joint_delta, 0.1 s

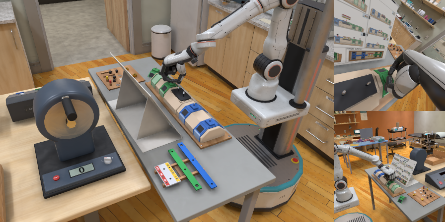R joints 7 -6 127 -59 39 63, 554 -139 80, 6 -7 -100, 71 -70 9, 0, tips 25 56 154, 26 78 156, 9 64 89, -14 61 80, -31 60 72. Torso joints 321. Base. Camera 1107 1013 825, -34 -73 -59, -91 41 2

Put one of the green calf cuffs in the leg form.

R500500501500499500500t500497500i500503500m500500500r500500500l501499500 B500500500
